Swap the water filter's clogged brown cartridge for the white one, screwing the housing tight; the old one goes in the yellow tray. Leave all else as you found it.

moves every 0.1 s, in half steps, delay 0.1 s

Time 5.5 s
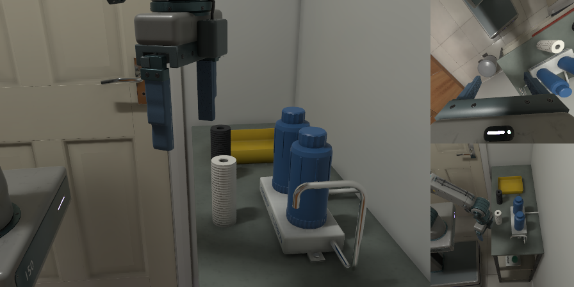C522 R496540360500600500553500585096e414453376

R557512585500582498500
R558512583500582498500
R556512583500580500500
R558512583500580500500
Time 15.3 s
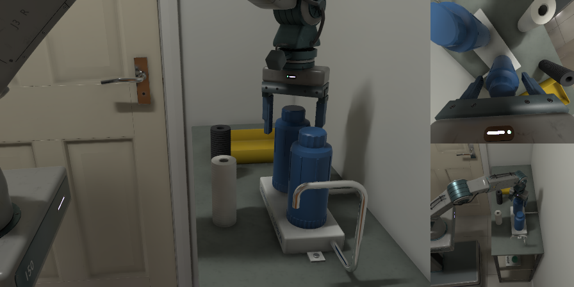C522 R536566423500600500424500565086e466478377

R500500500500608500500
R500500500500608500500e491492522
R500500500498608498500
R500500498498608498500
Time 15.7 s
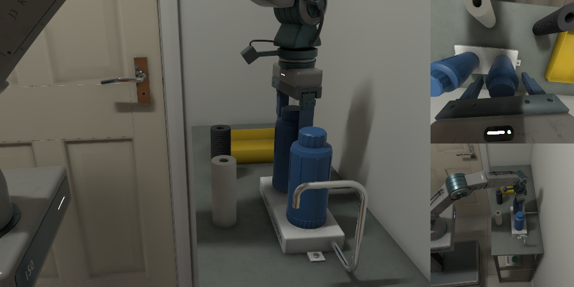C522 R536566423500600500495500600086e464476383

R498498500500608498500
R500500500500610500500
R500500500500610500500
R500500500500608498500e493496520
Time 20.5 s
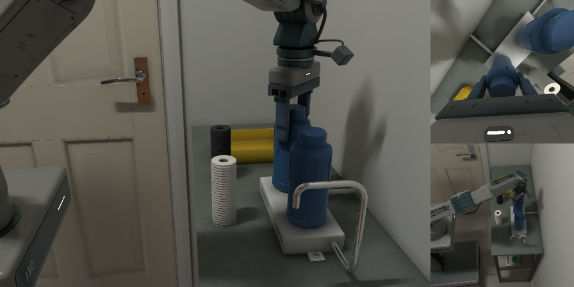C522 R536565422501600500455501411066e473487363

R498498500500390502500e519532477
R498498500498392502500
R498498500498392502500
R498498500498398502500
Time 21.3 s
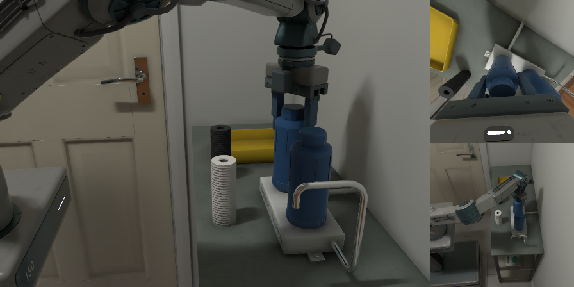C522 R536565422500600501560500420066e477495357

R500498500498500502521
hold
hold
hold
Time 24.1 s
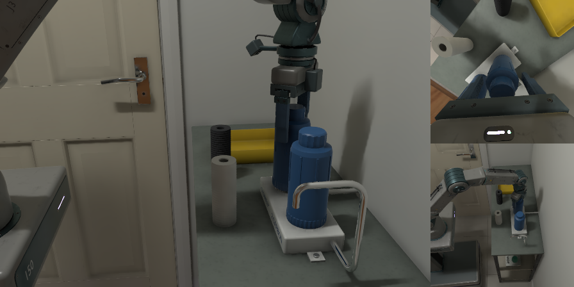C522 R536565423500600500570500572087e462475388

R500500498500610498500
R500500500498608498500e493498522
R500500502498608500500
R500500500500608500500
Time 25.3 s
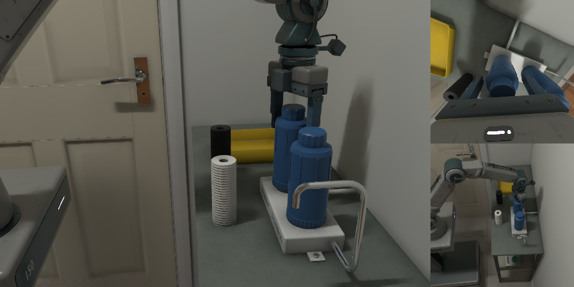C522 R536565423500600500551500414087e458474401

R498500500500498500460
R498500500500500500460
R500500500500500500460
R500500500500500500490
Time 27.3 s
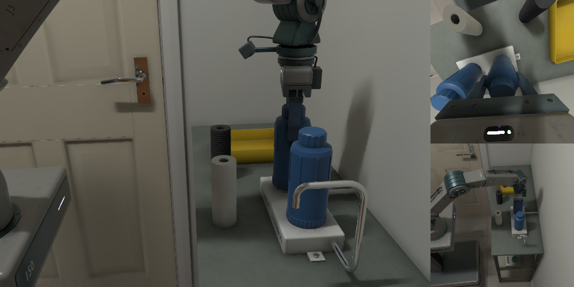C522 R536565423500600501490499599066e463476382

R500494498498392502500
R500494500498392502500
R500494500500390500500
R500494500500390500500
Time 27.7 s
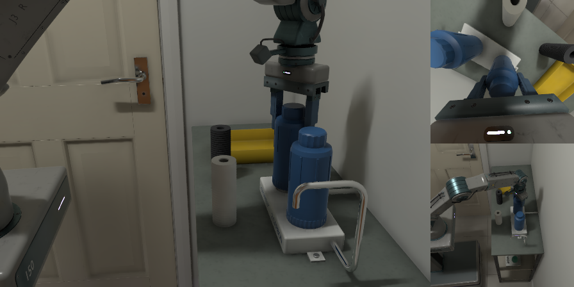C522 R536564422500600500420500560066e466479376

R500492500500392500500
R500492500500392502500e516518469
R500492500500390502500e518522467
R500492500500390502500
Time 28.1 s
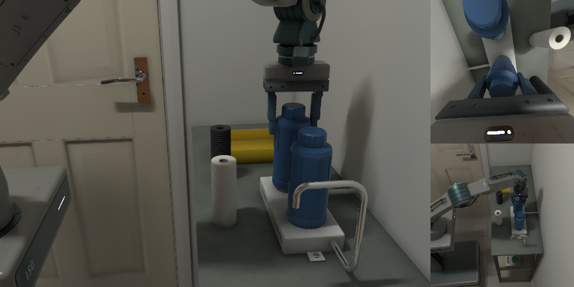C522 R536564422501600500402501482066e469482369

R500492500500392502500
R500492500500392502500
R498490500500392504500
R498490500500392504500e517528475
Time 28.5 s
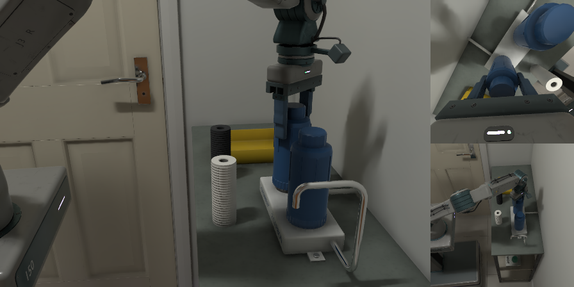C522 R536564422501600500446500416066e472486364

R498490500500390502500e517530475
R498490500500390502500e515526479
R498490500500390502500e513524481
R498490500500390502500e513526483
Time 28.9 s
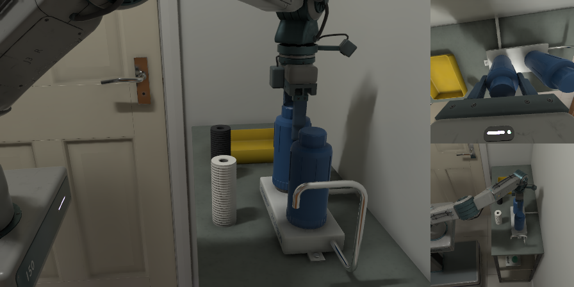C522 R536564422500600500525500403066e475493359

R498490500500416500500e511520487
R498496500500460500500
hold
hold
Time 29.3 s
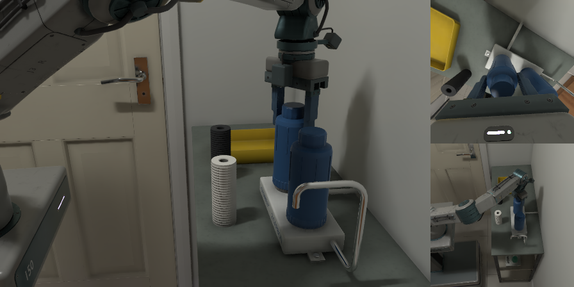C522 R536563422500600500560500420066e477495357

hold
R498502498500500502500
R498496498
R500470500
R500438500
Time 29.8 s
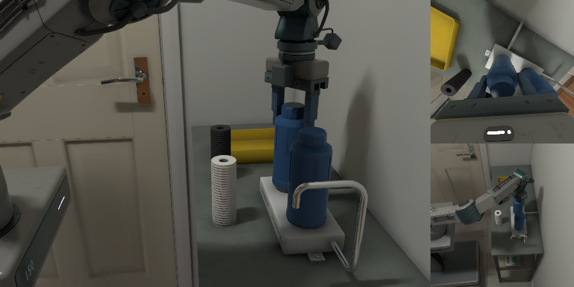C522 R536562422500600500560500420066e476494357

R500410500
R500394500
R500392504
R501404512
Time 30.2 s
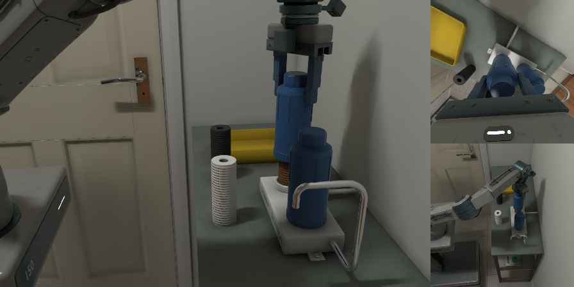C522 R536542422500600500560500420066e472488362

R508436542
R516470577e526520578
R519508597e531534586
R519538597e530540582
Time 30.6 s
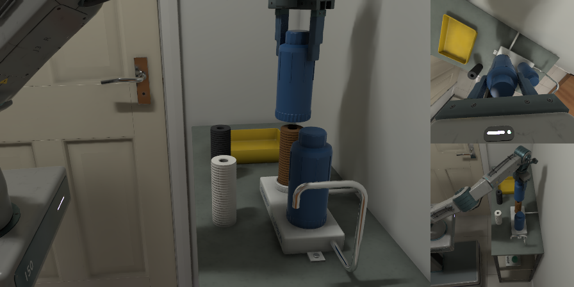C522 R538530434499600500560501420066e476490377

R516566581500500498500e527542560
R513586565e524542539
R508598544e523542519
R504604532e522540505
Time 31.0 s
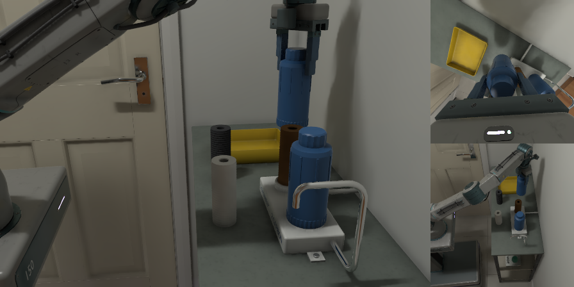C522 R541546451500600500560500420066e482500387

R503602518e520538495
R502594508
R500574502
R498552500
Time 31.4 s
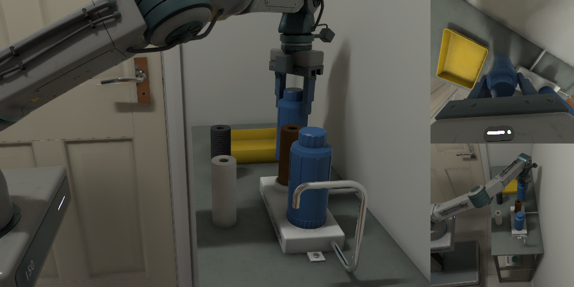C522 R542568454500600500560500420066e486507386

R498532500
R500522500
hold
R500510498
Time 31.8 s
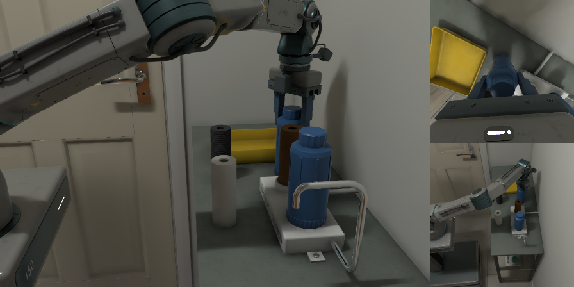C522 R541573454500600500560500420066e487509386

hold
hold
R500510498500500500521
hold
hold
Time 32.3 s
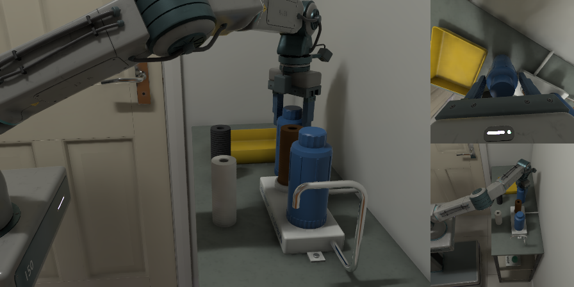C522 R541575454500600500560500420087e487509385

hold
R500484500500500500486
R500464500
R500440500
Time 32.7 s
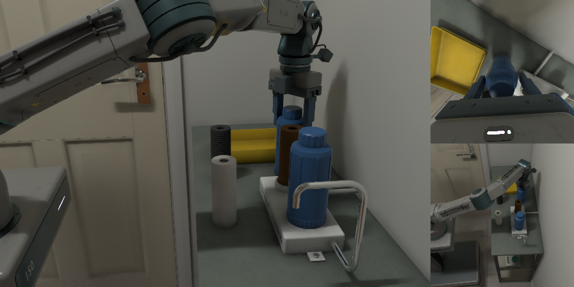C522 R542571454500600500560500420073e486507386

R500422500
R497426488e490476497
R492448464
R489472435
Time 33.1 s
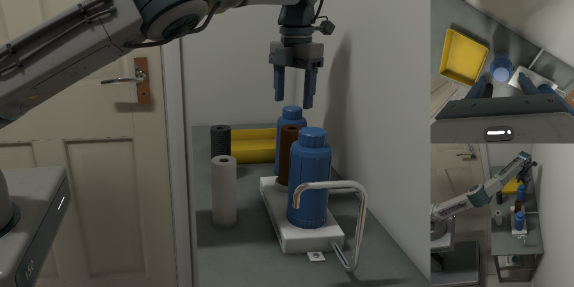C522 R541557451500600500560500420073e483502384

R486490417
R483500409
R483504407
R484506417
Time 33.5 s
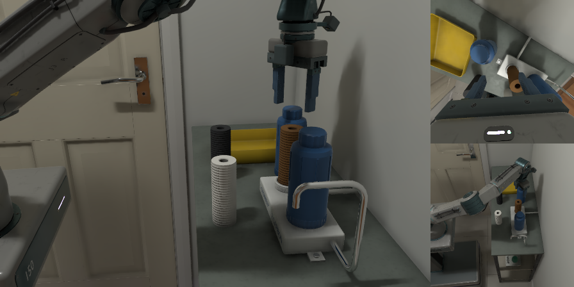C522 R538556432501600500560500420073e478495366

R487504435e483490445
R492502462
R497500484
R498500498
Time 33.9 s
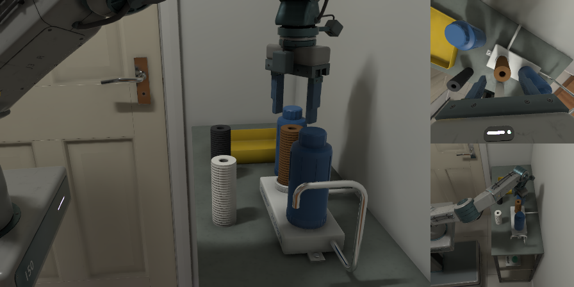C522 R536557422500600500560500420073e475493358

hold
hold
hold
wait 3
R500528500
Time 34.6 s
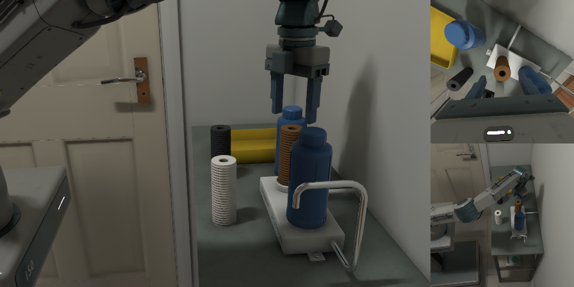C522 R536557422500600500560500420073e475493358

R500552500
R500556500
R500546500
R500534500
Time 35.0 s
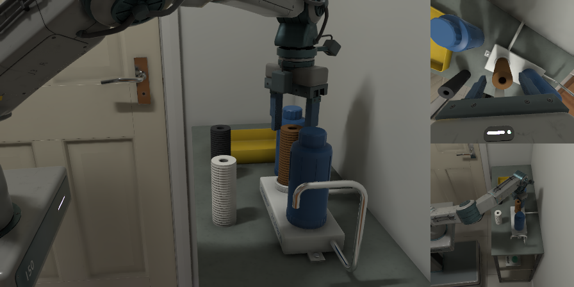C522 R536568422500600500560500420073e478497357

R500524500
R500512500
hold
hold
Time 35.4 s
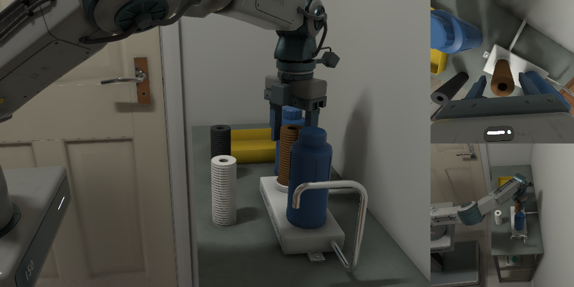C522 R536571422500600500560500420073e478498357

R500500498500500500466
hold
hold
hold
hold
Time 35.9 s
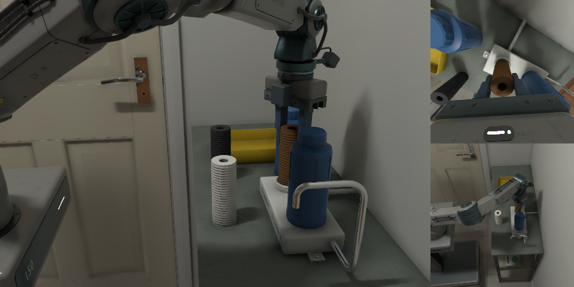C522 R536571422500600500560500420044e478498357

R500500500500500500493
R500500500500500500504
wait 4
R500472500
R498446506e492486504
R486450529
R479470555
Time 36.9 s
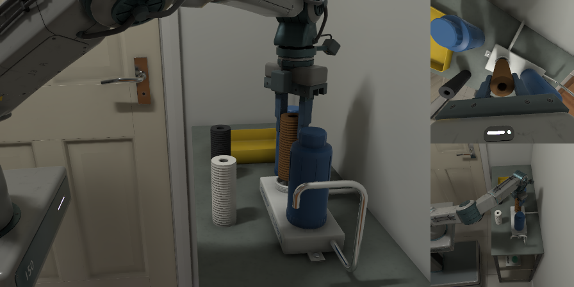C522 R535563425500600500560500420044e477495358

R469488582
R463502598
R458510604
R458510604
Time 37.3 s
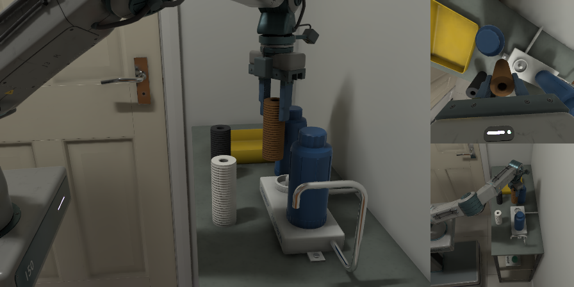C522 R527562445500600500560500420044e479494371

R460512604e512514571
R460512604e510518575
R460512604e506518578
R461508600e500518578
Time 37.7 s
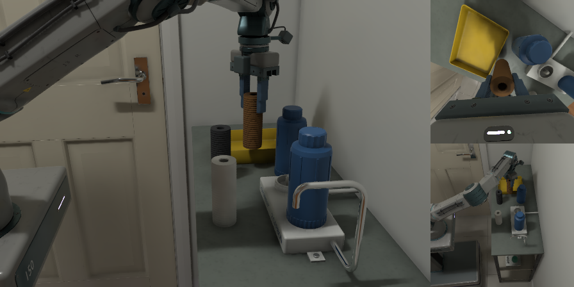C522 R518565468500600500560500420044e481498388

R467506582
R477504561
R486500533
R495500510
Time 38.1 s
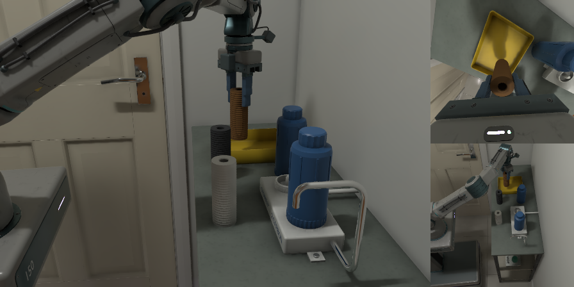C522 R512566481500600500560500420044e480500400

hold
hold
hold
hold
R500522500
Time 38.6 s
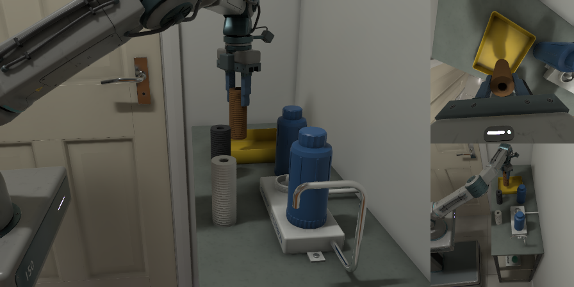C522 R513566481500600500560500420044e480500400

R498546500
R498552500
R500542500
R500530498
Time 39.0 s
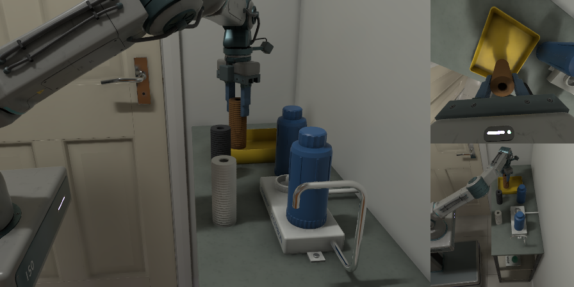C522 R512575481500600500560500420044e482504400

R500522498
hold
R500502500
hold
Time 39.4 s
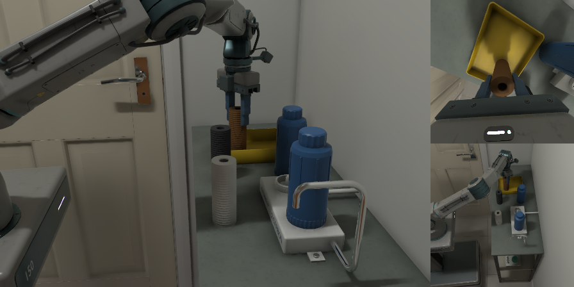C522 R512579481500600500560500420044e482505400

hold
R500502500500500500528
hold
hold
hold
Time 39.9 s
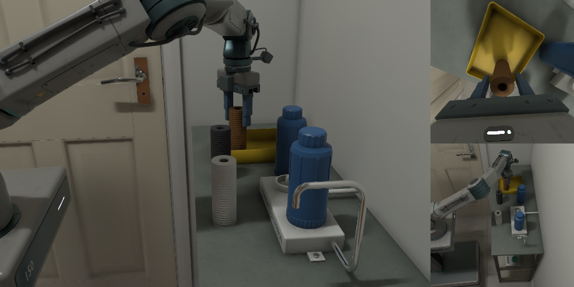C522 R512579481500600500560500420072e482505400

R500484500
R500460500
R498440494e491478489
R497432482e489472479
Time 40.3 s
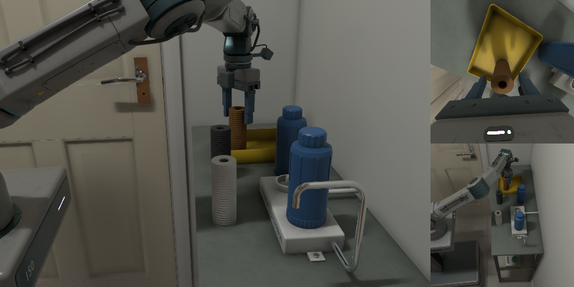C522 R512573481500600500560500420072e481502399

R494442456e488464457
R490462425e488458429
R489480403e487460411
R488492397
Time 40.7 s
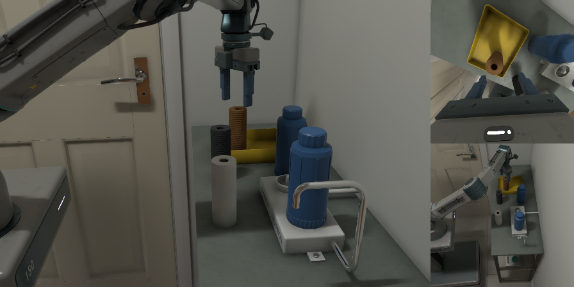C522 R511563469500600500560500420072e478493385

R486500397
R485504399
R486506397
R486506397e469482412
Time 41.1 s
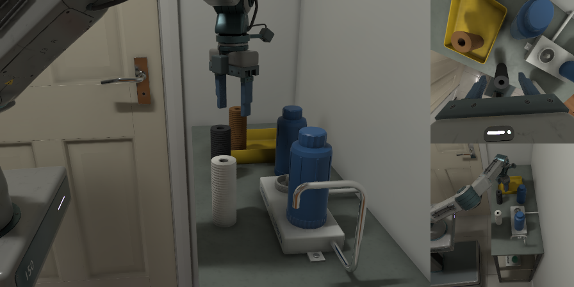C522 R508563447500600500560500420072e472486365

R486506397
R488508397
R487508399
R485508401
